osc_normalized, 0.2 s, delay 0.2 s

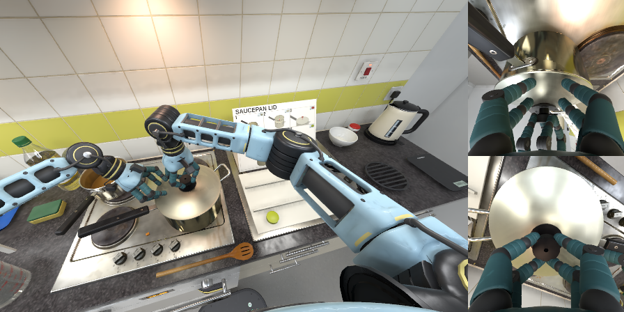R 485 57 191, -1 -1 -100, -46 89 0, 19, tips 21 -16 130, 19 19 131, -19 7 128, -19 -8 128. L 489 146 165, -2 -57 -82, 100 -4 1, 37, tips 17 31 131, 19 -22 129, -19 -28 131, -19 28 131. Base. Camera 131 -19 622, 68 -19 -71, -26 -97 0

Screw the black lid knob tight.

[0.000, 0.000, 0.000, 0.000, 0.000, 0.000, 0.66, 0.022, -0.160, 0.073, -0.006, 0.255, 0.145, -0.006, 0.140, 0.081, -0.006, -0.160, 0.094, 0.000, 0.000, 0.000, 0.000, 0.000, 0.000, 0.26, 0.000, 0.000, 0.000, 0.000, 0.000, 0.000, 0.000, 0.000, 0.000, 0.000, 0.000, 0.000, 0.000, 0.000, 0.000]
